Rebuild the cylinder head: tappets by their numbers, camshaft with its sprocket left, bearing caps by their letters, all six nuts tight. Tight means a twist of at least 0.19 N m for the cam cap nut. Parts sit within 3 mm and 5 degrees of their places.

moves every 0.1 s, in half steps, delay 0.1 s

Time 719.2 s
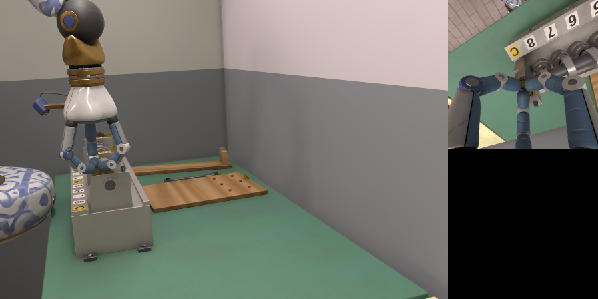C513 R444553438499600500570501571008t500488632i510505632m491506632e380443453

R500500500500610500500t500504498i495497497
R499500502500610500500i494497496m505497496
R499500502500608500500
R499500502500610500500
R501500503500610500500
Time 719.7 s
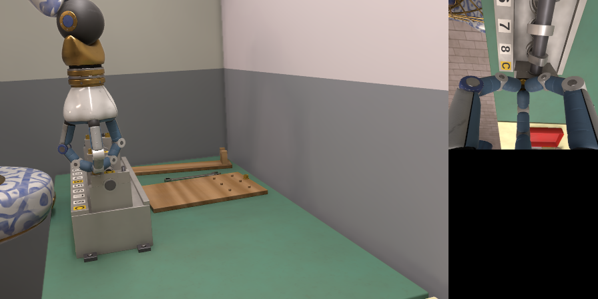C513 R443553438499600500597501476007t500488632i510506632m490506632e381442456

R501500503500608500500
R501500503500608500500e501500498
R501500503500610500500
R500500500498608499500i496496497m506495495
R502500501498608499500
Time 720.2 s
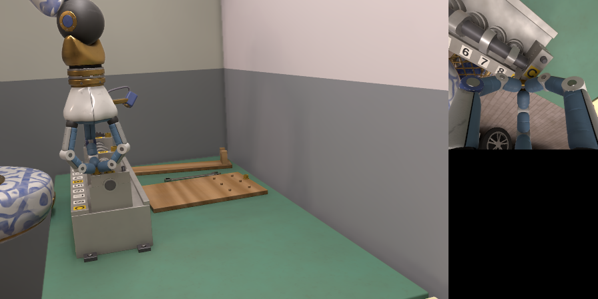C513 R443553438499600500529501404007t500488632i509506632m490506632e382442457

R501500503500608500500
R501500503500608500500
R501500503500610500500
R501500503500610500500
R502500501500608500500i495496496
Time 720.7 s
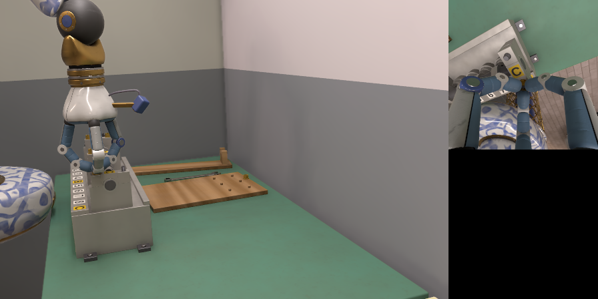C513 R443553438499600501432500427007t500489632i510506632m490506632e382442458

R502500501498610499500
R502500501498602499500t500502498i496497497m505497496
R502500501500568500500t500501500i499499499m502499499
R502500501500528500500t500499500i501500500m499500500
R502500501499496502500t500498500i501501500m498500500
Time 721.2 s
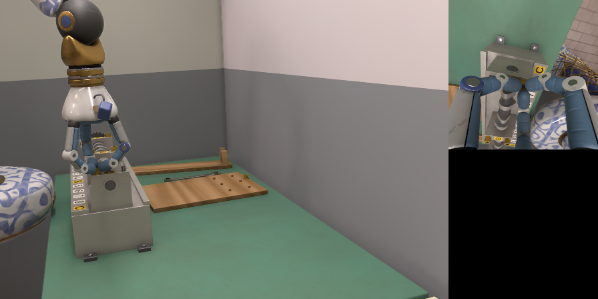C513 R443553438499600500400499500008t500489632i511506633m490506632e383442460

R502500501499468502500t500497500i501501500m498501500
R502502501500434500500t500497500i502501500m497501500e497500490
R500500500500406500500t500497500i503501499m497502500
R500500500500394500500m498501500
R500500500500392500500
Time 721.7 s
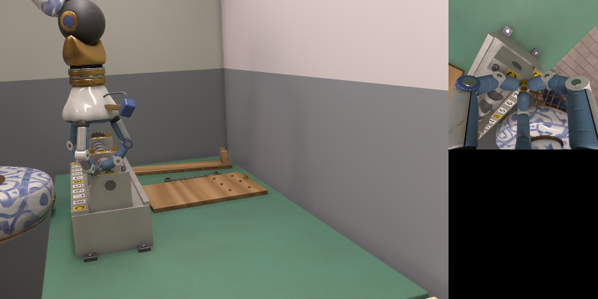C513 R444553438499600500415499448015t500484632i513508632m487508632e383442459

R498500499502392501500i501500500
R500500500502390501500t500499501
R500500500500390500500m499500501
R500498500500392500500
R500498500502392501500
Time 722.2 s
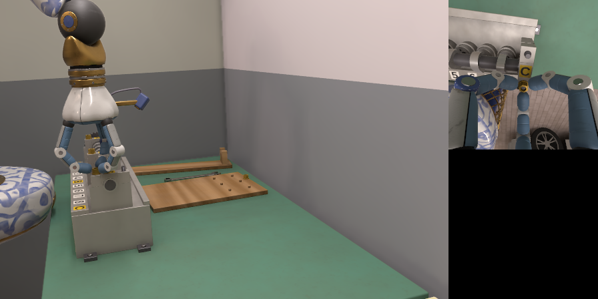C513 R444553438499600500502500400017t500483633i514508632m486508632e382442458

R500500500502392501500
R500500500500392500500e495500490
R500500500500392500500
R501500498500392500500
R502500501500392500500
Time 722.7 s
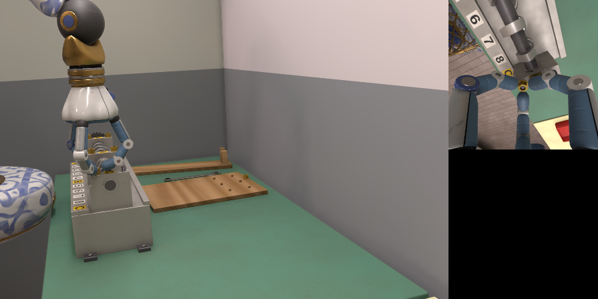C513 R444553438499600500587501450018t500483633i515508632m486508633e382442456

R500500500500392500500
R500500500502392501500
R500500500502392501500
R500498500500392500500
R500498500500390500500e494502487
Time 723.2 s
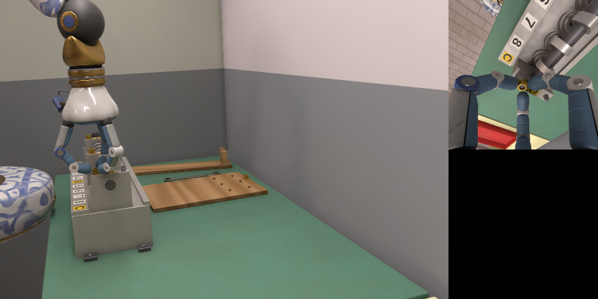C513 R444553438499600501588500548018t500483633i515508632m486508633e381442455

R500500500500396500500t500503500i498499501m503499500
R500500500500422500500t500505500i496498501m505498500
R499500502500452500500t500505500i496498500m505497500
R500500500500478500500t500505500i495497500m505497500
R500500500500494500500t500499500i495497500m505497500
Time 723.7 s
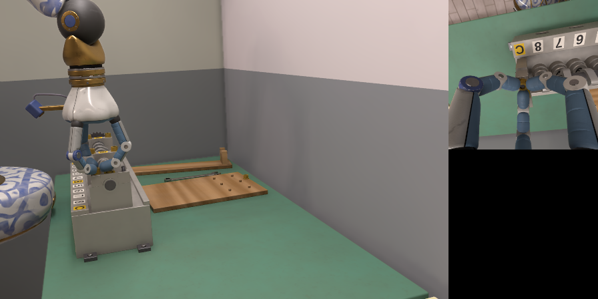C513 R444553438499600500534500594009t500487633i511506633m490506633e380443452

Rt500501498i498499498m502499498
Rt500504497i496498496m504497496
R500502500500502500500t500507495i493496493m507496493
R500500500500514500500t500510493i488493490m512493489
R500500500500530500500t500513491i484491486m516491485
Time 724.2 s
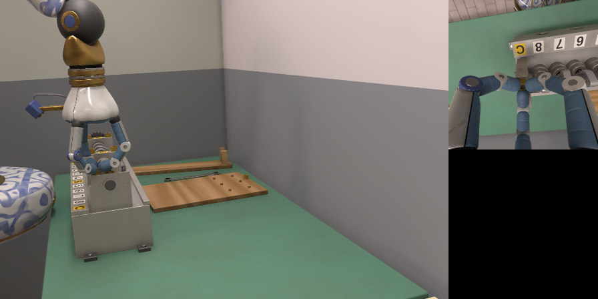C513 R444553438499600500535500594007t500487632i510506632m491505632e380443452

R500500500500556500500i484491486
R500500500500582500500
R499500502500592500500
R499500502500592500500
R499500502500594500500
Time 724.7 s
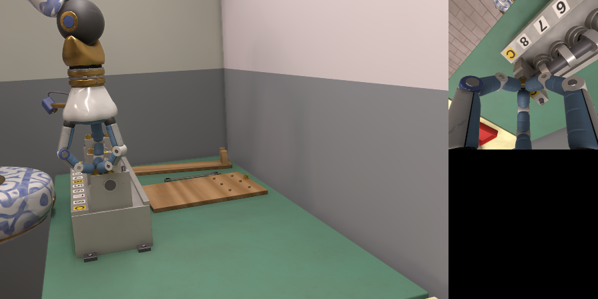C513 R444553437499600500585500553007t500488632i510506632m491506632e381443454

R499498502500594500500
R499498502500592500500
R501500503500592500500
R501500503500580500500
R501498503500568500500e498500499
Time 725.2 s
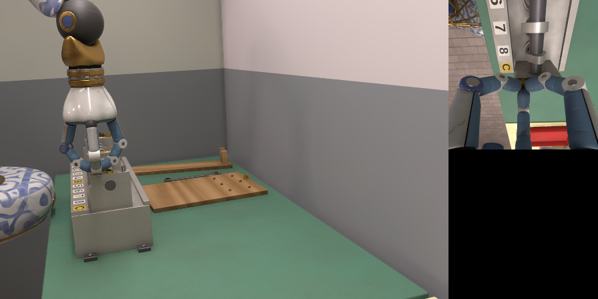C513 R443553437499600500595501469007t500488632i510506632m491506632e382442456

R501498503498564499500
R501498503498564499500
R501498503500562500500
R503498503500562500500
R503500503500564500500
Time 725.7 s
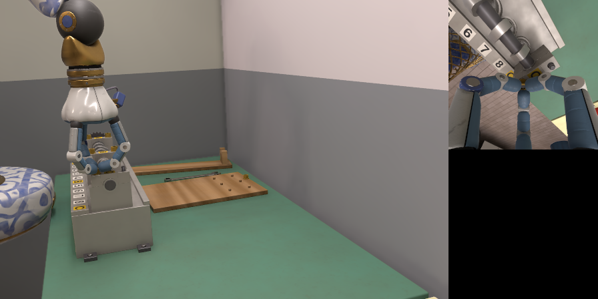C513 R443553437499600500560501420007t500488632i510506632m491506632e382442457

R503500503500562500500
R503498503500546500500t500512492i483491485m516489485
R502500501500482500500
hold
hold
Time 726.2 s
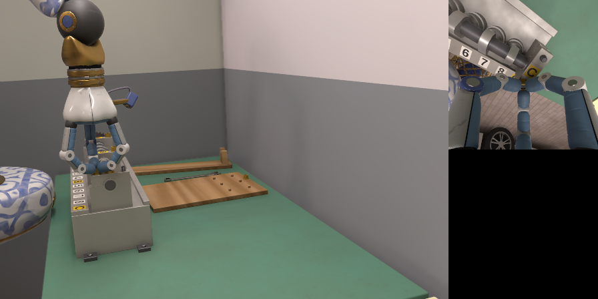C513 R443553437499600500540501408007t500488632i510506632m491506632e382442457

hold
hold
R500500500500508500500t500514490i481489482m519487482
R500500500500518500500t500518486i477486475m523485475
R502500501500522500500t500518485i476486474m523484474
R502500501500522500500
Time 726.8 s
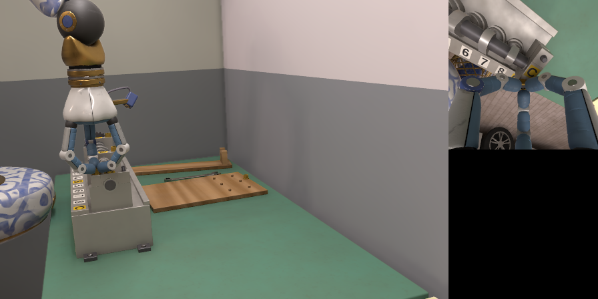C513 R443553437499600500534501406007t500488632i510506632m491506632e382442457

R502500501500524500500
R502500501498524499500
R500500500498522499500
R500500500500522500500
R502500501500522500500
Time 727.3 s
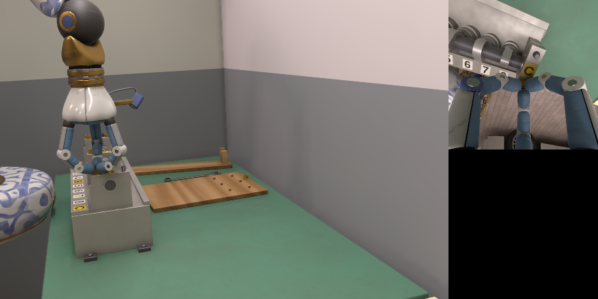C513 R443553437499600500513500401007t500488632i510506632m491506632e382442458

R502500501500522500500
R502500501500524500500
R502500501500524500500
R502500501498522499500
R502500501498520499500
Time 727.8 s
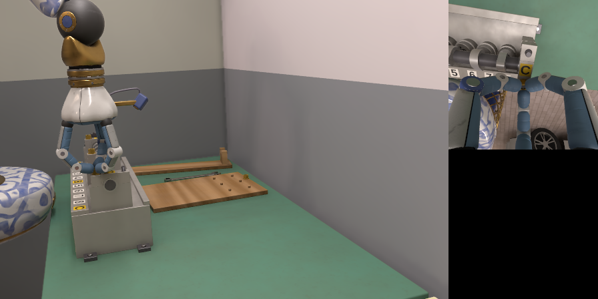C513 R443553437498600501491500400007t500488632i510506632m491506632e382442458

R502500501500514500500
hold
hold
R502500501500508500500
R502500501500516500500
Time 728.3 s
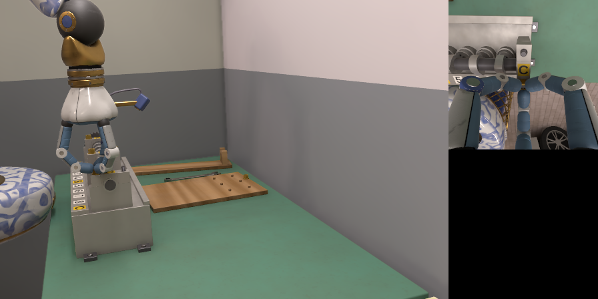C513 R443553437499600500481500402007t500488632i510506632m491506632e382442458

R502500501500518500500
R502500501498516499500
R502500501498510499500
R502500501500504500500
hold
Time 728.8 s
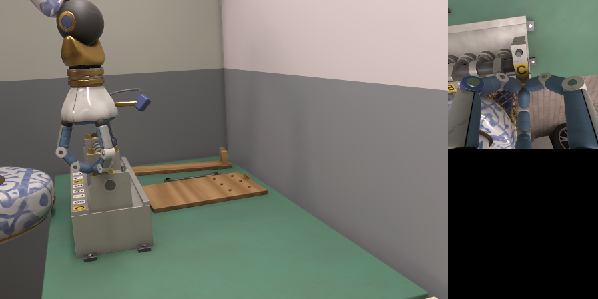C513 R443553438499600500468500405007t500488632i510506632m491506632e382442459

hold
R503500499500508500500
R503500499500514500500
hold
hold
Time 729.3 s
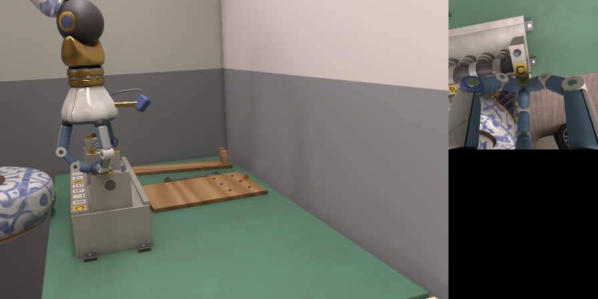C513 R443553438499600501464500407007t500488632i510506632m491506632e383442458

R502500501500508500500
R502500501500514500500
R502500501500512500500
hold
hold
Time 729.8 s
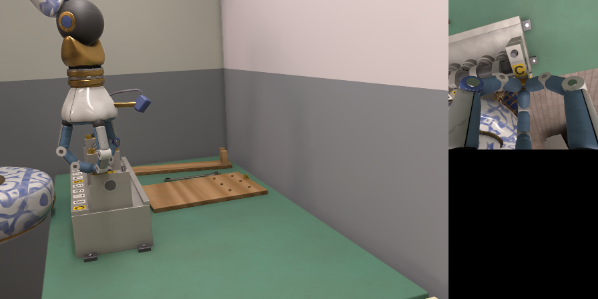C513 R443553438499600501457500410007t500488632i510506632m491506632e383442459

Rt500514490i480489481m519486481
Rt500505497i492496495m507495495
Rt500499500i500500501m499500500
Rt500498500i501501500m499501500
Rt500497500i502501500m498501500
Rt500497500i503501500m498501500
